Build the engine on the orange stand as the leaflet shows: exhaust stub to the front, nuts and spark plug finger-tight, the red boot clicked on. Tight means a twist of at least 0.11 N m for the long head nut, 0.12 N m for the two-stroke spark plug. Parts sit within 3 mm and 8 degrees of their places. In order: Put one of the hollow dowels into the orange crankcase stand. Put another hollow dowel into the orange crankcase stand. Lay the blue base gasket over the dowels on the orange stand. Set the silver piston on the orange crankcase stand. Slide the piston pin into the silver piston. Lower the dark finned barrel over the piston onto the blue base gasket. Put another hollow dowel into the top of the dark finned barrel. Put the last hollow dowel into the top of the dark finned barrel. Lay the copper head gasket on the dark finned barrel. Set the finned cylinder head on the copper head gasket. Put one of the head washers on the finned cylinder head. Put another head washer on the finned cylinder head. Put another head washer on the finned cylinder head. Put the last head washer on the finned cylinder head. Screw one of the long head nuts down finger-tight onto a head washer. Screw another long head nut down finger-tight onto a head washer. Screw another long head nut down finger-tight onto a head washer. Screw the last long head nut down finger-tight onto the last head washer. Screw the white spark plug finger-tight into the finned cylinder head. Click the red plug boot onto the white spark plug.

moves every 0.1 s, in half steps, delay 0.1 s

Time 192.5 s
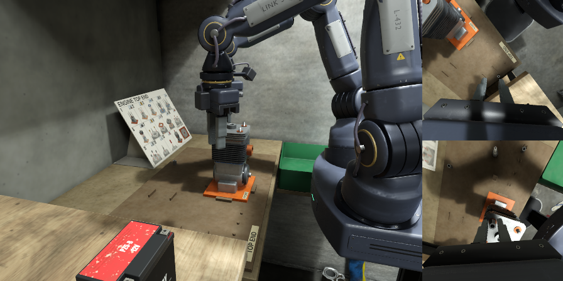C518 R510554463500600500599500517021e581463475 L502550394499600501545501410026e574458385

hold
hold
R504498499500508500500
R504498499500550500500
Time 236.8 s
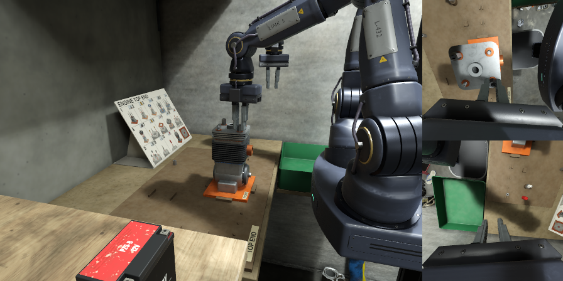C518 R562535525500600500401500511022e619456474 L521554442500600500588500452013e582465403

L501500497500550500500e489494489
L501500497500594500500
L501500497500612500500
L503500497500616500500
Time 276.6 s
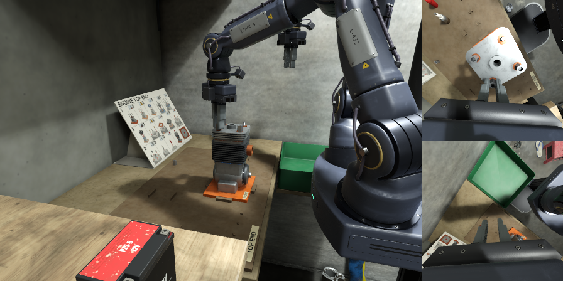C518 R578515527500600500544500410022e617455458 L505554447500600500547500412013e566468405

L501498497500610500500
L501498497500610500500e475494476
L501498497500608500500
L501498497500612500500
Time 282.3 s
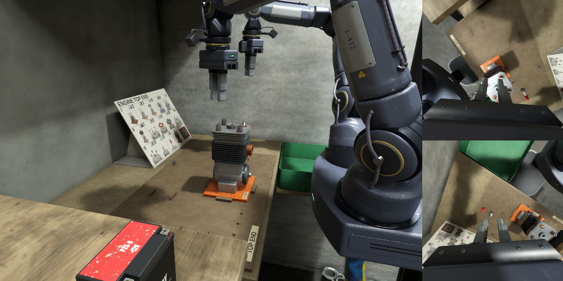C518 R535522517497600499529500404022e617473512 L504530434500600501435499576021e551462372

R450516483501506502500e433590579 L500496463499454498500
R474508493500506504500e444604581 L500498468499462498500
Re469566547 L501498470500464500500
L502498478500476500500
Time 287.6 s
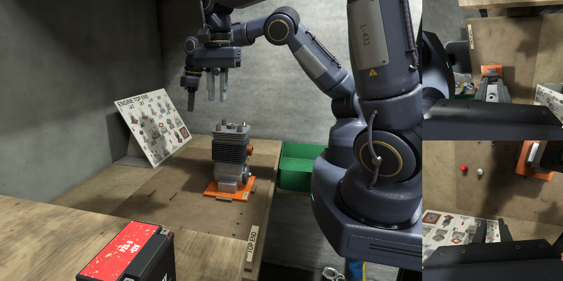C518 R480552506489599500497500400026e554481467 L504529424500600500410500543021e555460366

R492502497500498500500 L501500487500494500500
R478512494501492497500 L500504472500486500500
R462534492500474496500 L498514453500458500500
R450556488500454496500 L499524438498432501500
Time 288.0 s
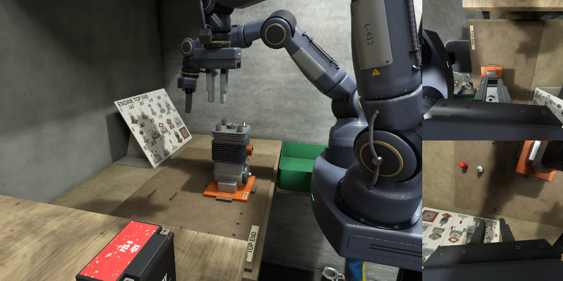C518 R477554505490599500502500400031e552483467 L504530420500600500406500535021e556460364

R450578488501438493500 L499532434498416501500
R457590489503430492500 L499538438501412502500
R467600492503426492500e453596517 L498542441501412502500e516496485
R474602495504428494500 L499544440500412500500
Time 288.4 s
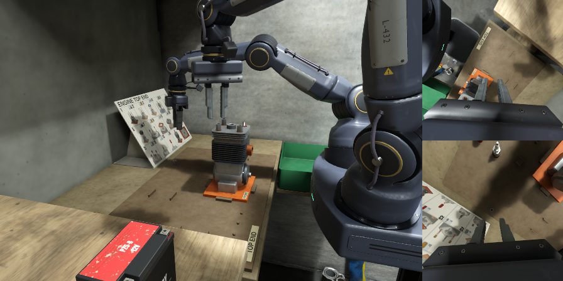C518 R466572502497600498548500412031e541499473 L503538407499600500404499473021e560459357

R486588497505448496500 L500544446500418500500
R496570500504468499500 L500542452500430500500
R499550498502484499500 L503532464500454500500
R501530502 L501520476500480500500
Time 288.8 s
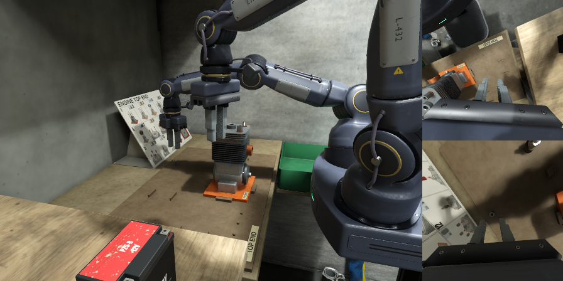C518 R463590502500600500575500434031e535515474 L502548396500600500433500426021e562458355

R502512499 L502510488
hold
R502498499 L502498499498500501500
hold
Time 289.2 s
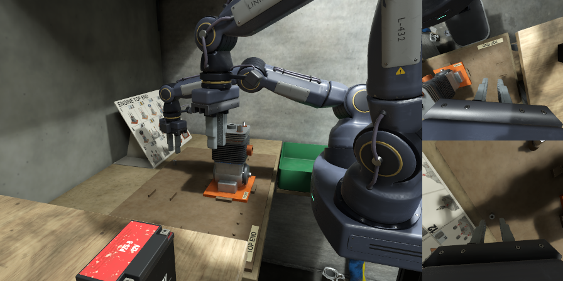C518 R463593502501600500576500434031e535517474 L502550393500600500436500423021e562458354

L503498501500500500500
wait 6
L503500501
hold
hold
hold
R502508499500498500500
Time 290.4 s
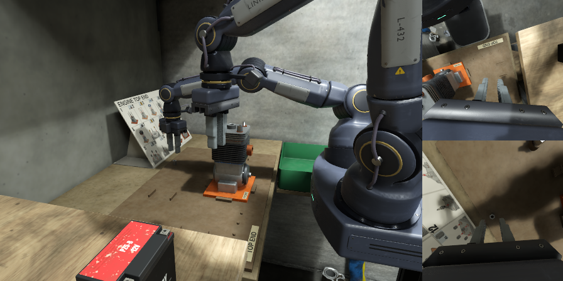C518 R463593502501600500575500434031e534517474 L502550394500600500437500423021e562458354

R502520499500496500500
R502534499498494501500
R502540499
R503540501500498500500
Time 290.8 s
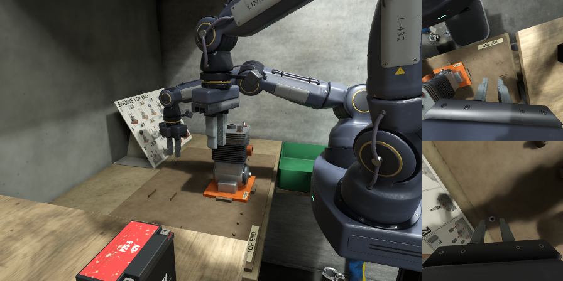C518 R463600502500600499577499437031e534521475 L502550394500600500436500423021e562458354

R503530501
R502520499
R502512499
hold
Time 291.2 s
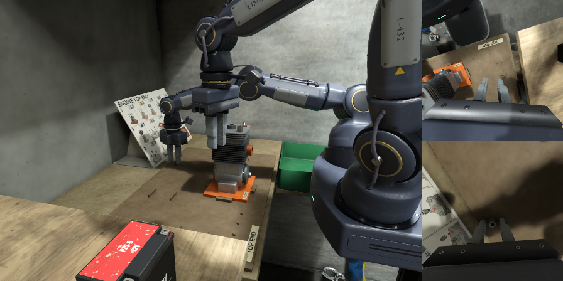C518 R463605502501600500578499437031e533524475 L502550394500600500437500423021e562458354

hold
R502498499501500502470
hold
hold
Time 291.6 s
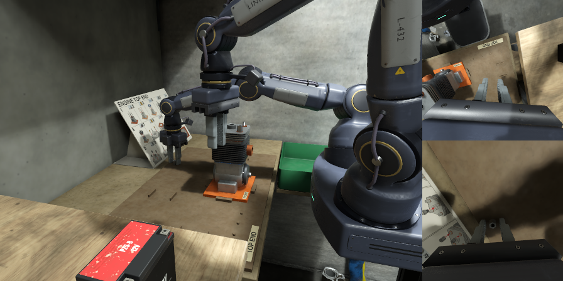C518 R463605502500600500578500437031e533524475 L502550394500600500437500423021e562458354

hold
hold
hold
hold
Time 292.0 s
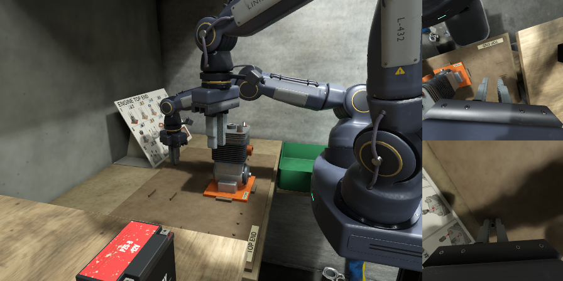C518 R463605502500600500578500437013e533524475 L502550394500600500437500423021e562458354

hold
R504486499
R504468499500498500500
R507442497500492500500
R514420492500482500500
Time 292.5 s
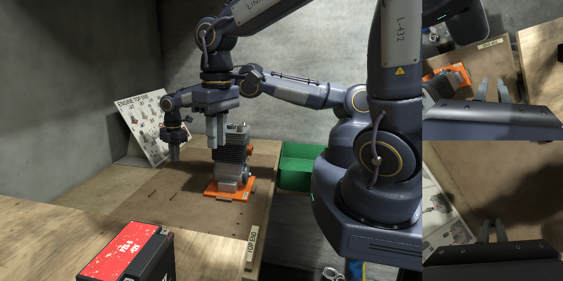C518 R463599502500600500579500439013e534519475 L502550394500600500437500423021e562458354

R526408483500462500500
R537406474499442498500e531414475
R549406465499428498500e540406471
R556414462499426498500e550408475 L502498499
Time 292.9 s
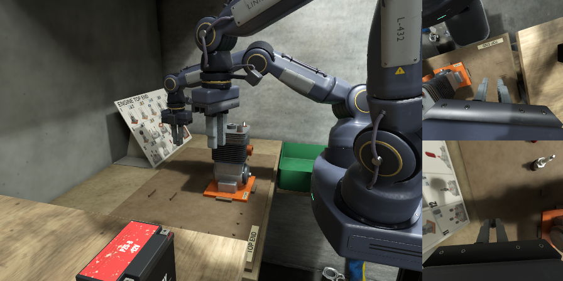C518 R470579496500600500597500475013e541499470 L502550394500600500437500423021e562458354

R563420457500426500500
R567424453500422500500
R571428452500422500500
R573434451499426498500
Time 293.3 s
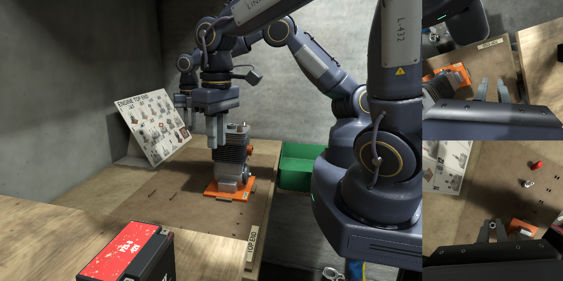C518 R482565488499600500597501524013e552483467 L502550394500600500436500423021e562458354

R576438448499424498500
R576444448501424497500e579444498
R579448444500424500500e580450500
R582450441500424500500
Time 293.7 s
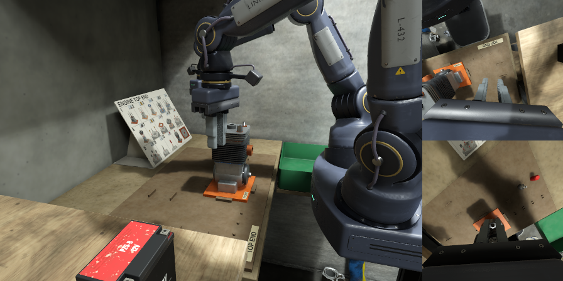C518 R498552477500600500568500573013e570468467 L502550394500600500436500423021e562458354

R585454442499424498500
R583462443499428498500
R579472444499442498500
R572484449500458500500
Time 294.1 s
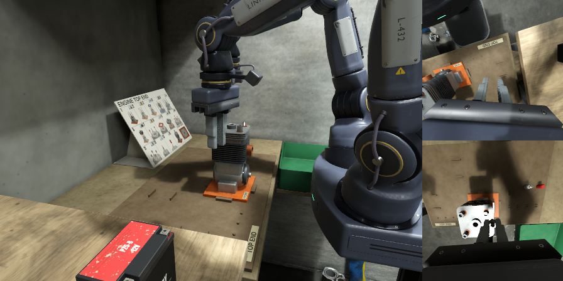C518 R516543464500600500520500598013e588460470 L502550394500600500436500423021e562458354

R552504464500476500500
R532520478499490498500
R515526490
R507522497
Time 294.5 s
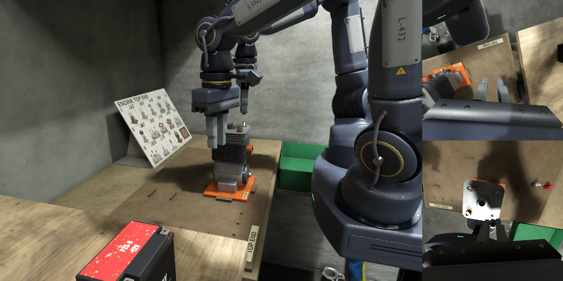C518 R526545458500600500504500600013e597458473 L502550394500600500437500423021e562458354

R504512500
hold
hold
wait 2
R500506500501500502500
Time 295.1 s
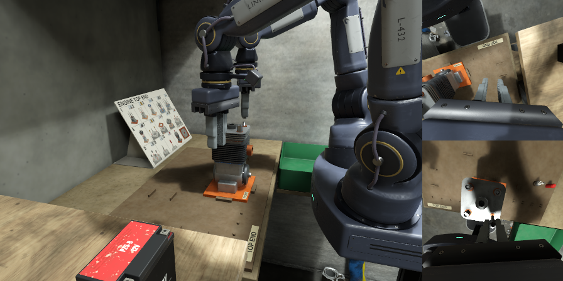C518 R526547458500600500504500600013e597458473 L502550394500600500436500423021e562458354

R499512498
R502514499501500502500
R502514499
R503510501
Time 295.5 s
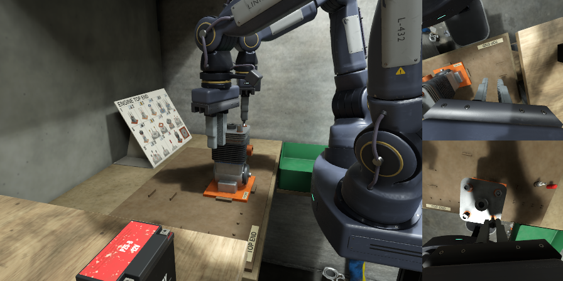C518 R526550458499600500504500600013e596458472 L502550394500600500437500423021e562458354

R502506499
R502502499
hold
hold
R502502499
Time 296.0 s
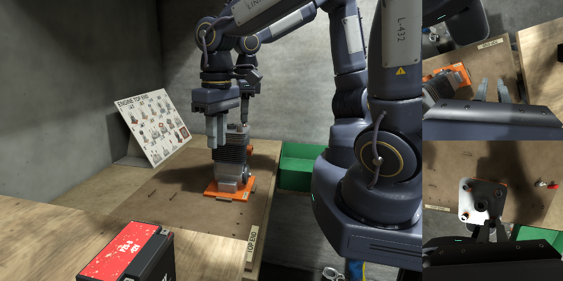C518 R526552458499600500504500600013e595458472 L502550394500600500437500423021e562458354

R502504499
R503506501e496500491
R502504499500508500500
R502504499500550500500
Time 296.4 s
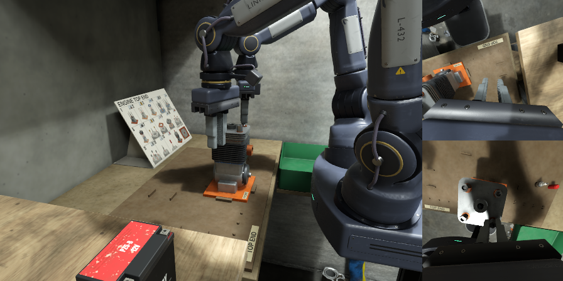C518 R526552458499600500505500600013e595458472 L502550394500600500436500423021e562458354

R502504499500594500500
R502504499500616500500
R502504499500620500500e500498468
R502504499500620500500
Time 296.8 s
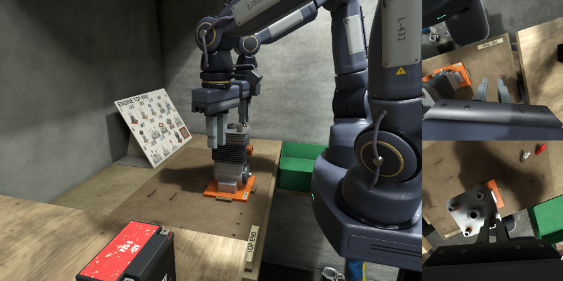C518 R526552458500600500567500574013e595458468 L502550394500600500436500423021e562458354

R502504499500620500500
R502504499500622500500e497498460
R502504499500620500500
R501504497500620500500
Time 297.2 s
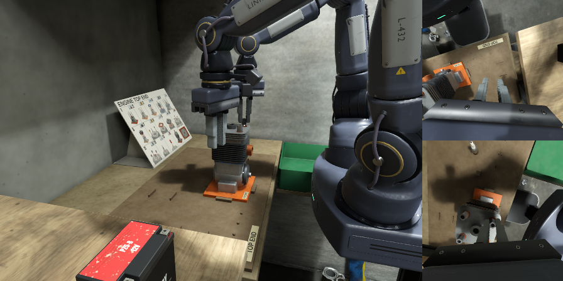C518 R526552458500600501600500493013e595457461 L502550394500600500436500423021e562458354

R501504497500620500500e496504452
R501504497500622500500
R502504499500622500500e494508442
R502504499500622500500
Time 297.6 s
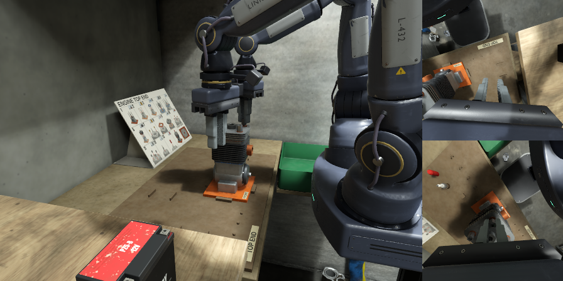C518 R526552458501600500558500419013e595458452 L502550394500600500437500423021e562458354

R500504500500624500500
R500504500500622500500e489518435
R500504500500618500500
R500504500500618500500
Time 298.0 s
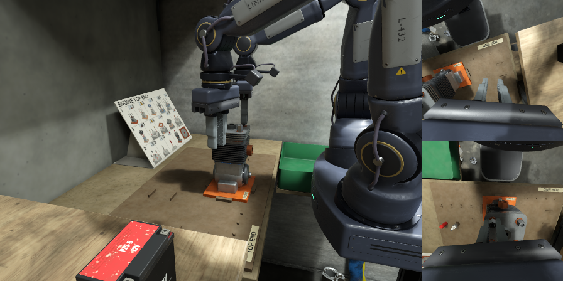C518 R526552458501600500472500404013e594460439 L502550394500600500437500423021e562458354

R500504500500622500500e483530431
R500504500500620500500
R500504500500624500500
R502504499500622500500e479544433
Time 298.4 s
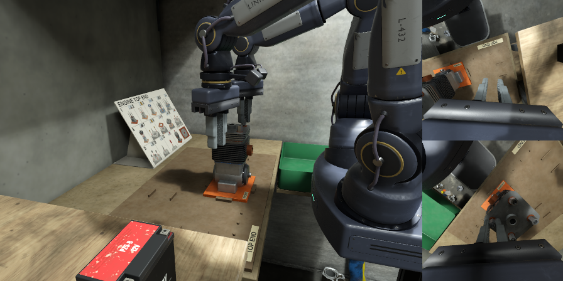C518 R526553458500600499408500462013e591466426 L502550394500600500437500423021e562459354

R502504499500622500500
R502504499500622500500
R502504499500620500500e475552443
R502502499500618500500
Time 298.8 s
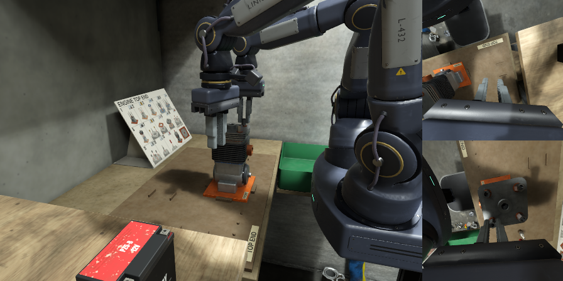C518 R526553458499600499413500549013e587475413 L502550394500600500437500423021e562459354

R502504499500612500510
R502502499500570500508
R502502499500528500500
hold
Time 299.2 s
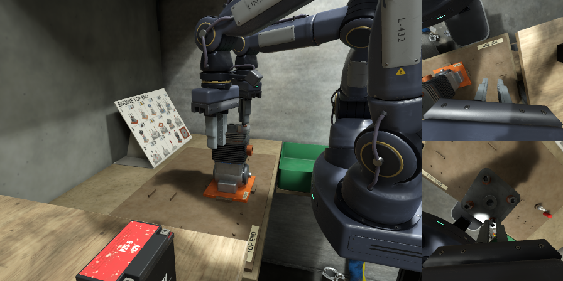C518 R526553457499600500459500591020e583484405 L502550394500600500437500423021e562458354

hold
R503500501
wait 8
R503500503
hold
hold
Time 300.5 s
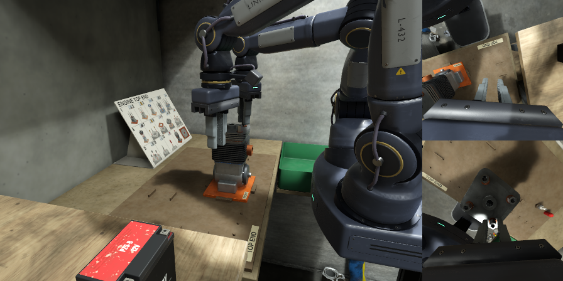C518 R526553458499600500460500592021e583485404 L502550393500600500437500423021e562458354

hold
R502498499500454500500e506486510
R503498501500408500500
R503498501500390500500
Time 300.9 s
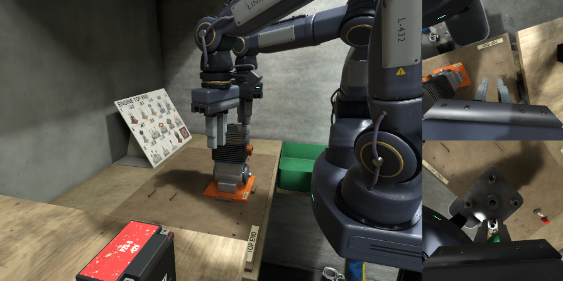C518 R526553458499600499440500580021e583483405 L502550393500600500437500423021e562458354

R503500501500390500500
R503500501500388500500e520458544
R503498501501388502500
R503498501501388502500
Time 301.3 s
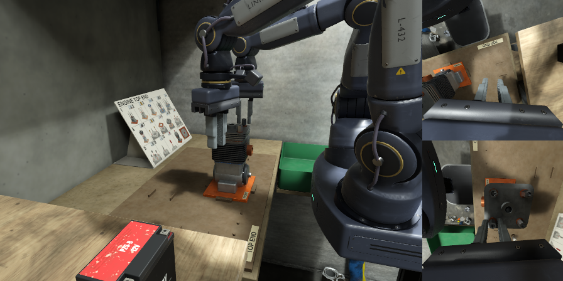C518 R526553458500600499400500508021e588473415 L502550394500600500436500423021e562458354

R503498501500390500500
R501498502502392499500e511470554
R501498502500390500500
R504500499500390500500e512476558
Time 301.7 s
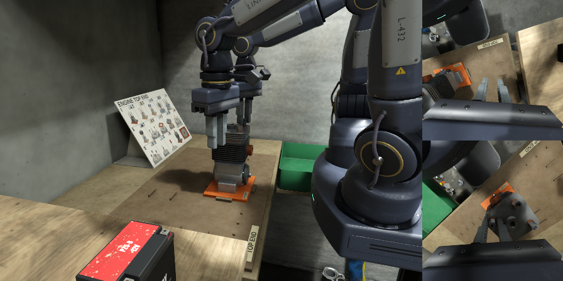C518 R526553458500600500427500432021e592465427 L502550394500600500436500423021e562458354

R503500501500388500500
R502498499500388500500e508482557
R503498501500388500500
R504498500500388500500
